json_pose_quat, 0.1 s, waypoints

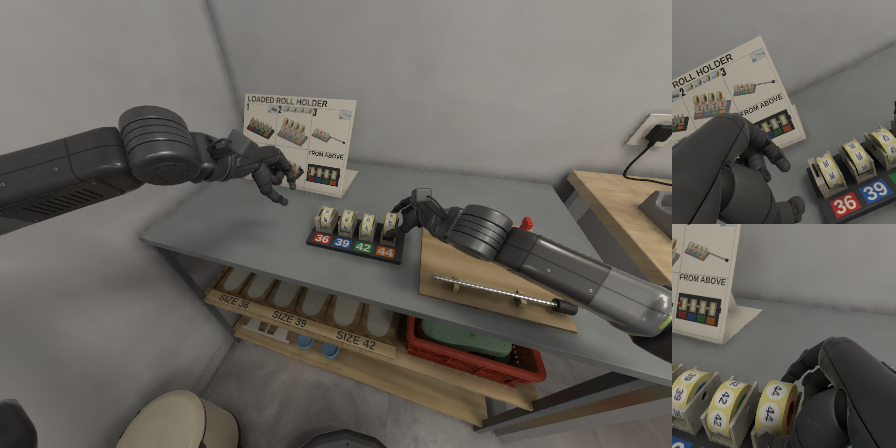R 597 -3 891, 19 62 -76, 98 -8 18, 34, tips 15 14 124, 15 79 125, 6 46 63, -11 43 56, -22 41 51. L 515 221 1009, 23 -27 -93, -97 6 -26, 15, tips 15 -26 124, 15 -68 126, 6 -44 75, -10 -40 66, -21 -39 60. Base. Camera 165 22 1267, 71 20 -67, 23 -97 -4
{"right": {"position": [0.597, -0.003, 0.891], "rotation": [0.163, -0.671, -0.657, -0.302], "gripper": 0.034, "thumb": [0.015, 0.014, 0.124], "index": [0.015, 0.079, 0.125], "middle": [0.006, 0.046, 0.063], "ring": [-0.011, 0.043, 0.056], "little": [-0.022, 0.041, 0.051]}, "left": {"position": [0.515, 0.221, 1.009], "rotation": [0.006, 0.662, -0.727, 0.182], "gripper": 0.015, "thumb": [0.015, -0.026, 0.124], "index": [0.015, -0.068, 0.126], "middle": [0.006, -0.044, 0.075], "ring": [-0.010, -0.040, 0.066], "little": [-0.021, -0.039, 0.060]}, "base": [0.000, 0.000, 0.000]}

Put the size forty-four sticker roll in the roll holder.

{"right": {"position": [0.598, -0.001, 0.880], "rotation": [0.089, -0.704, -0.669, -0.222], "gripper": 0.017, "thumb": [0.016, 0.032, 0.121], "index": [0.017, 0.061, 0.122], "little": [-0.021, 0.041, 0.051]}, "left": {"position": [0.515, 0.220, 1.009], "rotation": [0.005, 0.663, -0.725, 0.184], "index": [0.015, -0.069, 0.126]}}
